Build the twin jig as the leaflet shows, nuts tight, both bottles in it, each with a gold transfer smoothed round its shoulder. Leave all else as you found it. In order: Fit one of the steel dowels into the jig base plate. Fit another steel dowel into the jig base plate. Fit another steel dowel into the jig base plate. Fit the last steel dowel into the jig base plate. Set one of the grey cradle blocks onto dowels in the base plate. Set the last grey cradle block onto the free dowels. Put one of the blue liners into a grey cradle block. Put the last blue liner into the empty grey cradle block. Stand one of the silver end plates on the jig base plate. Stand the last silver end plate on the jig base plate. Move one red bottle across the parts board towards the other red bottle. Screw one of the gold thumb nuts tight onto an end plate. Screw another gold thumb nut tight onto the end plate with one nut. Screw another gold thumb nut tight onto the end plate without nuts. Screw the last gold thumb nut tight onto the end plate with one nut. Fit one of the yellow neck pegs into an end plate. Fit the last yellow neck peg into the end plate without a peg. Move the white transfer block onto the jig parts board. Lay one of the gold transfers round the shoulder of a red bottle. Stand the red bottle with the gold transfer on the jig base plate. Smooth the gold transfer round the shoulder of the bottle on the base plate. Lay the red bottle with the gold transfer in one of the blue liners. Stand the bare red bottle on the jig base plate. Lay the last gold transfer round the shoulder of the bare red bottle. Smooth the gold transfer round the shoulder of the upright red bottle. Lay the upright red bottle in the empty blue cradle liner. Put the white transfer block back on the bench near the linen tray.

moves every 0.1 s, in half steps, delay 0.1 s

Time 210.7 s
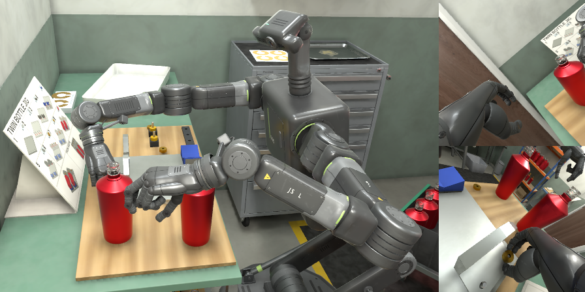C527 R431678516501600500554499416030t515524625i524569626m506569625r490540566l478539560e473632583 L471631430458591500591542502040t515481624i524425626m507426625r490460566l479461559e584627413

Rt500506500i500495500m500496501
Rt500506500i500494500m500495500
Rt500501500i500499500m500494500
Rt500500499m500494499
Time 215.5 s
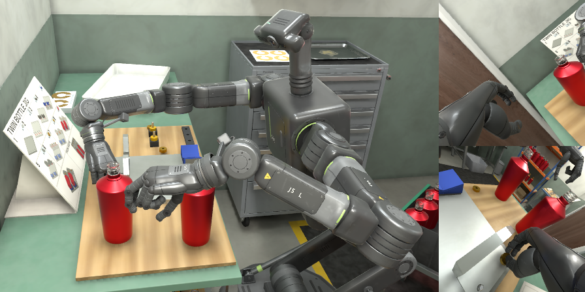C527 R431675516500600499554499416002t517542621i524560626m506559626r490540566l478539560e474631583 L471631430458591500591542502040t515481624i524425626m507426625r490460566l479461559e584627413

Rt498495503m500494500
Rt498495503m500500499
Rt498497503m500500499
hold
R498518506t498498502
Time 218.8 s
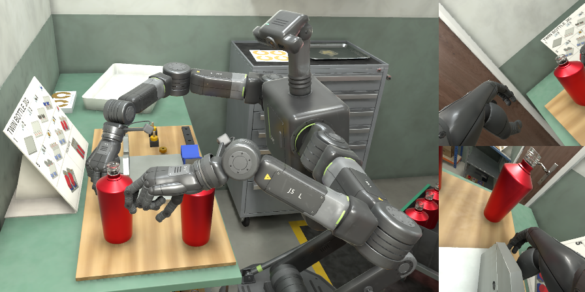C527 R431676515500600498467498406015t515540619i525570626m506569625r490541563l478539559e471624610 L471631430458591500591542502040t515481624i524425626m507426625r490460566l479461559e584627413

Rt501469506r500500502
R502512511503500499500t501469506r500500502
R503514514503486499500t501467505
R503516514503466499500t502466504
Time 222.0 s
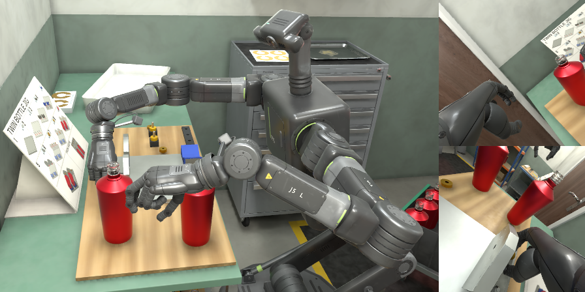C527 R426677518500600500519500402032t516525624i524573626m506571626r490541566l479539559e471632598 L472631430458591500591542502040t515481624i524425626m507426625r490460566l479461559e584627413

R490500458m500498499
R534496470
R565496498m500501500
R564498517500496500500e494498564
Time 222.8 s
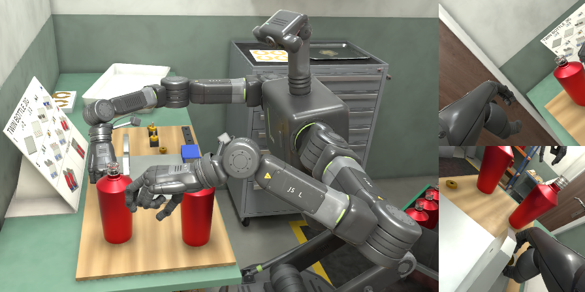C527 R431677516500600499531499405031t517523625i524569625m506570625r490541566l479539559e471632596 L471631430458591500591542502040t515481624i524425626m507426625r490460566l479461559e584627413

R501498504500474500500
R501498503500474500500
R502498501500474500500t498503500
R502498501500476500500t498502500
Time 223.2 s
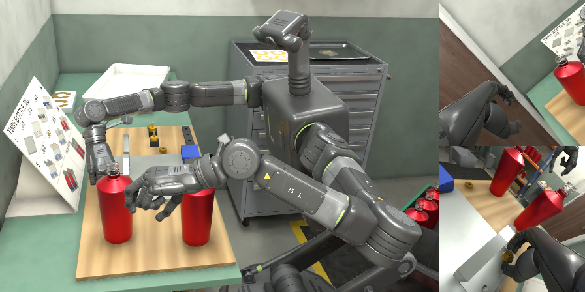C527 R431678517501600499549499413029t518525624i524569625m506570625r490541566l479539559e473632587 L471631430458591500591542502040t515481624i524425626m507426625r490460566l479461559e584627413

R502498501500486500500t498502500
Rt498502500
Rt498501500
hold
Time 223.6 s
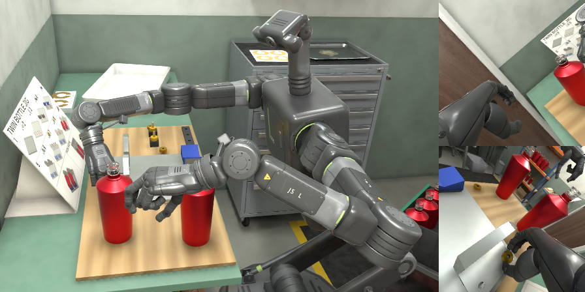C527 R431678516501600500554499416029t516525625i524569625m506570625r490541566l479539559e473632583 L471631430458591500591542502040t515481624i524425626m507426625r490460566l479461559e584627413

Ri500496500m500497501
Ri500495500m500496501
Ri500495500m500495500
Ri500495500m500494500
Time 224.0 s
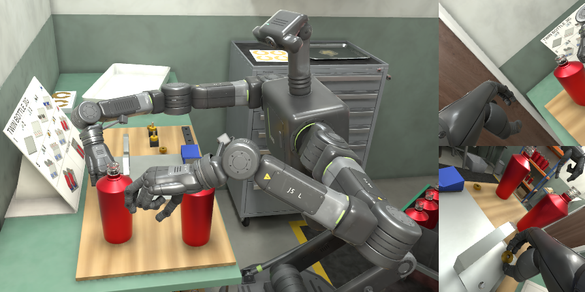C527 R431678516501600500554499416025t515525625i524565626m506566626r490541566l479539559e473632583 L471631430458591500591542502040t515481624i524425626m507426625r490460566l479461559e584627413

Ri500499500m500494500
Rm500495500
Rm500494500
Rm500497500
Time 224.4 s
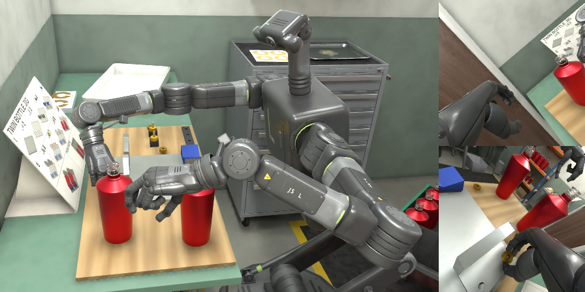C527 R431678516501600500554499416022t515525625i524565626m506559626r490541566l479539559e473632583 L471631430458591500591542502040t515481624i524425626m507426625r490460566l479461559e584627413

Rt501517495i499491497m500493496
Rt504536486i497482493m499485491r500500497l501500498
Rt505541481i497479492m499482489
Rt505543479i496477491m499482490r500500497l501500497
Rt506546474i496473488m500482489r500500497
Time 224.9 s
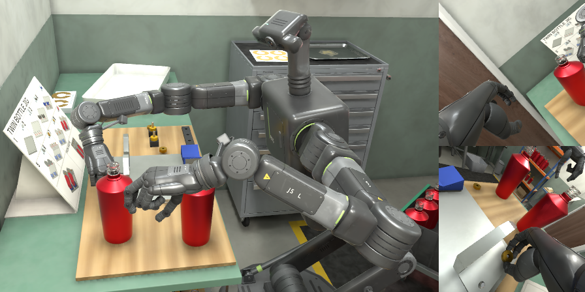C527 R430678516501600500554499416016t515529624i524564625m505555623r490541563l479539557e473632583 L471631430458591500591542502040t515481624i524425626m507426625r490460566l479461559e584627413

Rt507549470i495470486m500480488l501500497
Rt514544472i498472486m498481487r500500497
R501494515502508501500t514531479i497474487m498479487l500500498
R498496516502532501500i496477489m498477487r500501497l500500498
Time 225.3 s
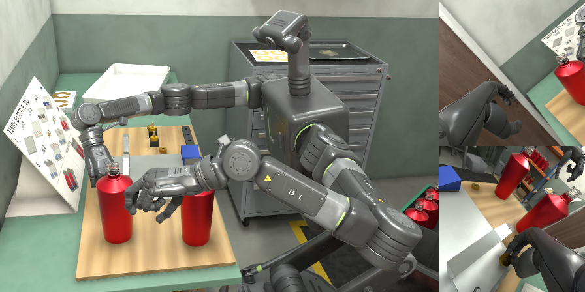C527 R431678514501600499553499415000t509551616i523553622m507555623r490540560l479539554e473632584 L472631429458591500591542502040t515481624i524425626m507426625r490460566l479461559e585627413

R496498518502554501500t512529480m497474485l500501498e485500588
R495498519500568500500t512529479i496478488m497471483r500501498e489494596
R495498519500578500500i496477488m496470482l500501499e494484592
R494498517500584500500i496476487m497468480r499501499l500501499e498472576
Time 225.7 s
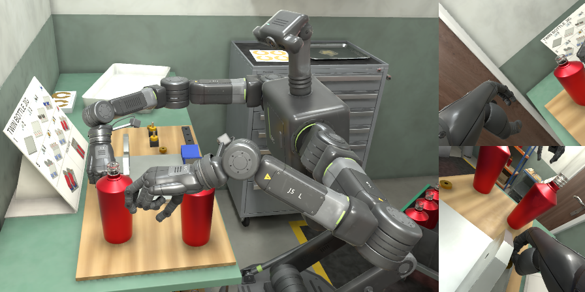C527 R432677515501600500510500401000t512557615i523552624m507558627r490541557l479540552e471631602 L471631430458591500591542502040t515481624i524425626m507426625r490460566l479461559e584627413

R495500515500584500500t510526481i495475487m496467479r499501499
R493500514499562502500m496466478l500501499
R493498514499530502500t509523483i494476487r500501499
Rm495464476
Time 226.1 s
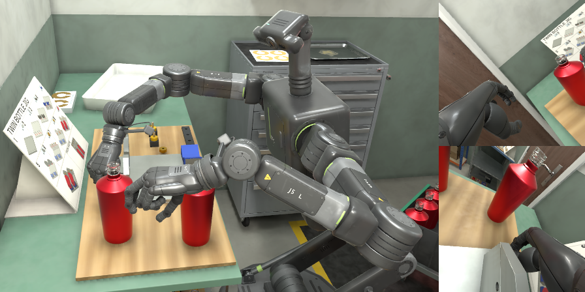C527 R432677515500600499468499405000t513561613i523549624m507558628r490542556l478541551e471625610 L471631430458591500591542502040t515481624i524425626m507426625r490460566l479461559e584627413

Rt509522482
R501498503500500500500t509522483
Ri493477487
Rt509522483
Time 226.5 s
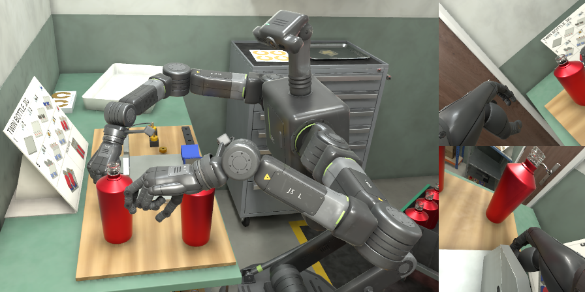C527 R432677514501600498468499405000t513561613i522545623m508559629r490543556l478541551e471625609 L471631430458591500591542502040t515481624i524425626m507426625r490460566l479461559e584627413

Rt508522483i495481488
Ri495481487
Rt508520485i496482488m495464477r500501499l500501499
R491498518t506515490i497486490m495467480r500501498l500501498
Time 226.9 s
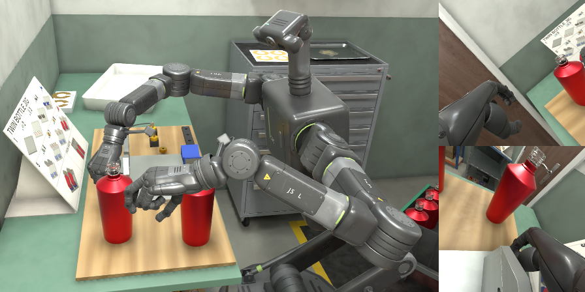C527 R432677514501600498468499405000t512562613i521545622m507559629r490543556l478542551e471625609 L471631430458591500591542502040t515481624i524425626m507426625r490460566l479461559e584627413

R486500527503502503500t505509495i499490493m496471484r500501498
R486500527t504503500i500493495m496474487r500501498l500501498
R485500524t503496504i503494496m497478490r499501498
Rt502489507i503498498m497482493l500501499
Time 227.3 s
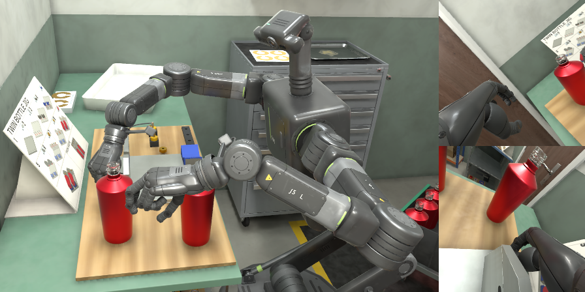C527 R432677515500600499468499405000t514559616i526548622m511560630r490544553l478543548e471625610 L472631430458591500591542502040t515481624i524425626m507426625r490460566l479461559e584627413

Rt499483509i499502501m495486495l500501499
Rt498482508i498502501m495487495r500500502l501499502
Rt498481507i499502501m497488495r500499501l501498502
R491502518t497475507i500507501m499496496r500499504l501499503
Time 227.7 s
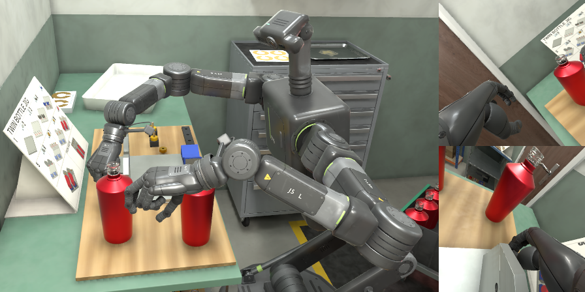C527 R431677515500600499468499405000t516557619i526552624m506559631r490543554l478542549e471625610 L471631430458591500591542502040t515481624i524425626m507426625r490460566l479461559e584627413

R494504517t496468507i501515501m500509497r500498508l501498505
Rt496465507i502518501m500513497r501496508l501497509
R497508514504488499500t496460507r500498508l501499505
R501510515504456499500t496457506i499507500m500505499l500500502
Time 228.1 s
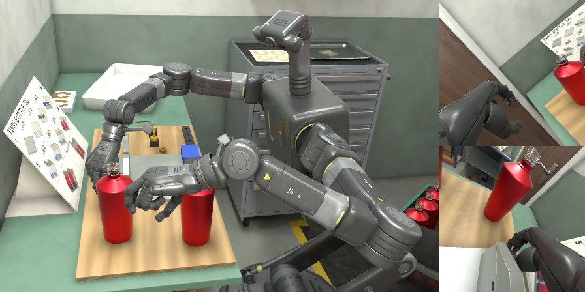C527 R430676516499600499470499404007t516548620i528569625m506570627r490539563l479540557e471625610 L471631430458591500591542502040t515481624i524425626m507426625r490460566l479461559e584627413

R501514515504430499500t496457504i497502500m500501499r500500502l500500502
R500518511503420499500t498463502r500501501l500499503
R500516513502420501500t499463503
R498516516502426501500t498463503
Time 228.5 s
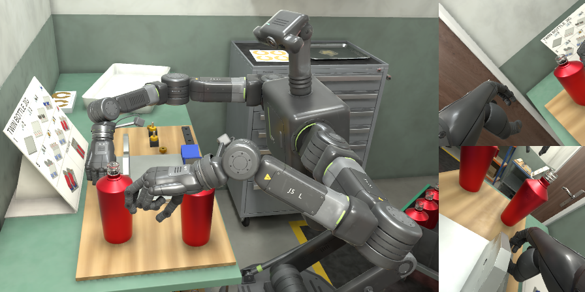C527 R431676515500600499523499403022t517534620i525571625m506571626r490540566l478539559e471632598 L471631430458591500591542502040t515481624i524425626m507426625r490460566l479461559e584627413

R495516519504432501500t498463503
R495516519502454501500t498463503
Rt498473502i499499500m500500499
Rt500512501
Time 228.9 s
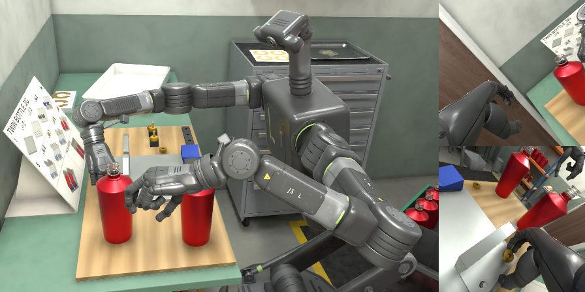C527 R430678518500600499553500415057t515499624i524571625m506571626r490540566l478539560e473632585 L470631431458591500591542502040t515481624i524425626m507426625r490460566l479461559e583627413

Rt500523501
Rt500521500
hold
Rt500501499m500499500
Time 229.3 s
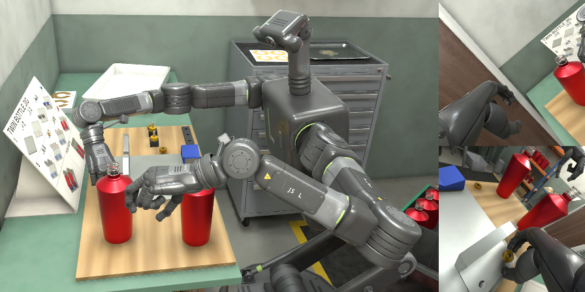C527 R430678517500600500554500416034t515521625i524570625m506571625r490540566l478539560e473632585 L471631430458591500591542502040t515481624i524425626m507426625r490460566l479461559e584627413

R501498503500498500500t500504500i500497501m500495500
R501498503t500504500
R501496503500500500500i500496500m500495500
Rt500505500i500494500m500495500
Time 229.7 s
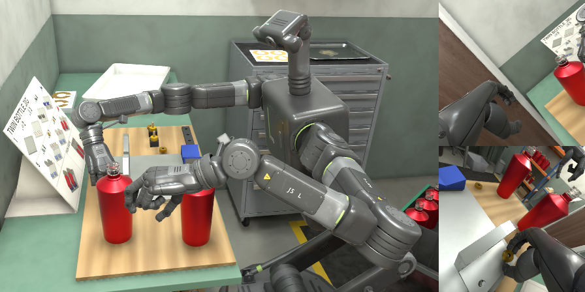C527 R430678517500600500554500416027t515525624i524568626m506566625r490540566l478539560e473632584 L471631430458591500591542502040t515481624i524425626m507426625r490460566l479461559e584627413

Rt500505500i500496500m500495500
Rt500505500i500499500m500495500
Rt500500499m500495500
Rt501516495i498488497m500493497r500500499l501500499
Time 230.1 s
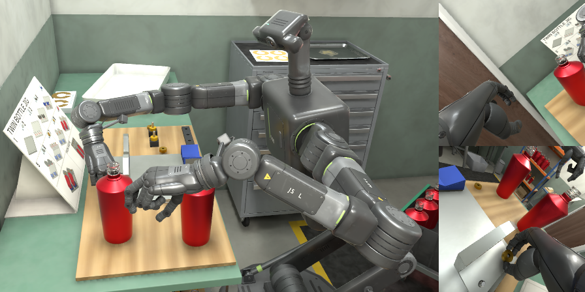C527 R430678517500600500554500416021t515528624i524567626m506561626r490540566l478539560e473632584 L471631430458591500591542502040t515481624i524425626m507426625r490460566l479461559e584627413

Rt504534486i497479493m499485492r500500497l501500497
Rt505539482i497476491m499482490
R503498503m499484491r500500497l501500497
Rt506540480i495475490m500483491r500500497l501500498
Rt509543476i492472488m500484491l501500498
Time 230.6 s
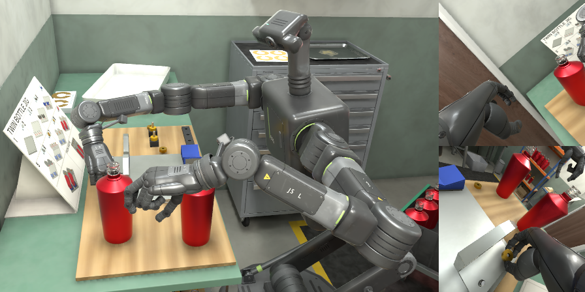C527 R430678517500600500554500416013t512532623i527565626m504555623r490540562l479539556e473632584 L471631430458591500591542502040t515481624i524425626m507426625r490460566l479461559e584627413

Rt512546471i492469485m500482489r500500497l500500498
R507496505500500500500t513547469i491467484m497480487l500500498
R507496511502522501500t515541473i490471487m496479487r500501497l500500498e491496543
R500496517502548501500t513529480i494474488m497478487l500501498
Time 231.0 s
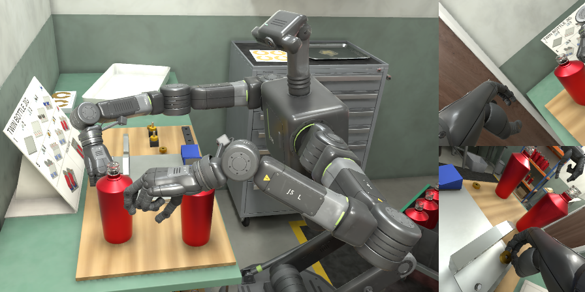C527 R431678515500600499553499415000t509552616i523556624m507555623r490540559l479539554e473632587 L471632429458591500591542502040t515481624i524425626m507426625r490460566l479461559e585627413

R494496521500566500500t512528480i495476488m497475486r500501498
R493496519500576500500t513528479m497472483l500501499
R491496518499582502500t511526481i494476487m497469481r499501499l500501499e495472577
R491498514499586502500t509522483i494475486m497468480l500501499
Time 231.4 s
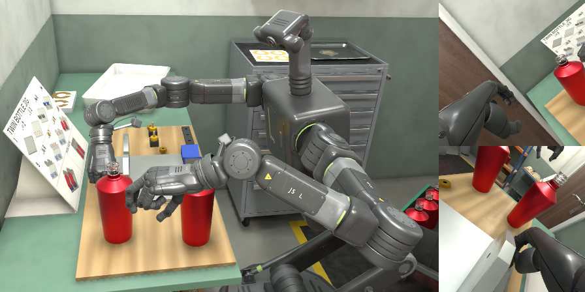C527 R432678516500600500508500400000t512562612i524553624m507560627r490541557l479541552e471630605 L471631430458591500591542502040t515481624i524425626m507426625r490460566l479461559e584627413

R491498514499574502500t509519485i493474486m496467480r500501499l500501499
R488496515499540502500r500501499
R488496515t508517487m496466479r500501499
Rt508518487i493477487
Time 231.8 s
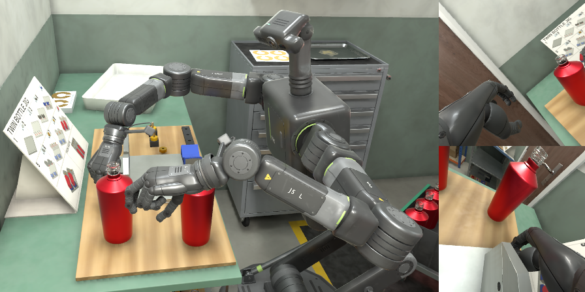C527 R432678515500600500468500405000t513565611i524550624m507560627r490542556l478542551e471624610 L471631430458591500591542502040t515481624i524425626m507426625r490460566l479461559e584627413

hold
R501498503500500500500
Rt508517486m496465478
Ri494480487
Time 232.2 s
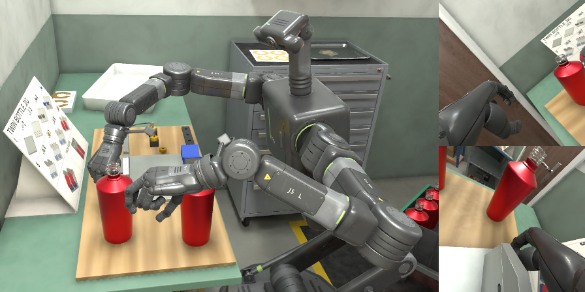C527 R432678515500600499469499405000t513565611i523546623m507561628r490543556l478542551e471624609 L471631430458591500591542502040t515481624i524425626m507426625r490460566l479461559e584627413

Ri495482488
Rt508517486i496482488m496466478
R491498514t506512492i497486491m496469481r500501498l500501499
R484500520502504501500t505506497i499489493m497473484l500501498
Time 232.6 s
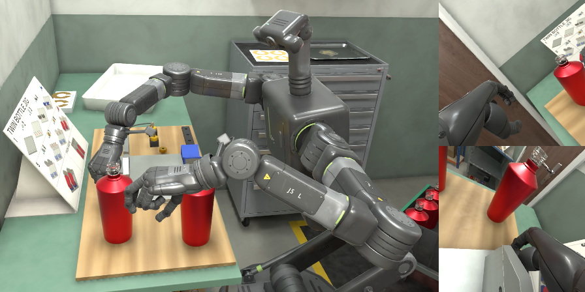C527 R432678515500600499469499405000t512566611i521545622m507561628r490543556l478542551e471625609 L471631430458591500591542502040t515481624i524425626m507426625r490460566l479461559e584627413

R481498523t504500501i500493495m497476487r500501498
Rt503494505i503494496m497480490r500501498l500501498
R484498520501502503500t502487508i504498498m497484492r499501498
Rt500481510i499503501m498487494
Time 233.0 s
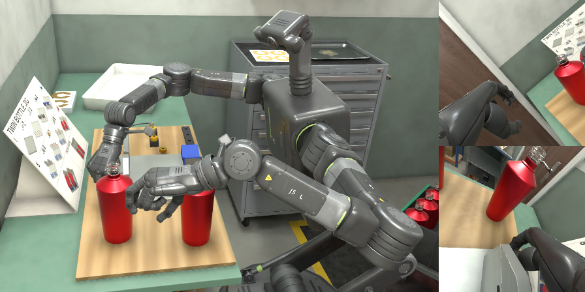C527 R431678515501600499468500405000t513562614i526547622m505563629r490544553l477543548e471625609 L471631430458591500591542502040t515481624i524425626m507426625r490460566l479461559e584627413

Rt499481509i499503502m502489496r500501501l500499501
Rt499490505i497498500m500486493r500500503l501498503
Rt497484506i499500499m500494495r500499503
R500498517t496472508i500509500m501506498r500498505l502497505
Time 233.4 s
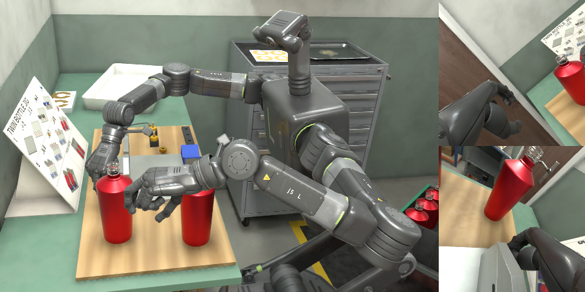C527 R430678515500600499467499406000t516559618i527553625m505556626r490544555l478542550e471624610 L471631430458591500591542502040t515481624i524425626m507426625r490460566l479461559e584627413

Rt496464508i499516500m501515500r500497509l501498506
R499498515t496460509m501513500r500498506
Rt495453509l500499503
Rt496449508r500500502l500500502
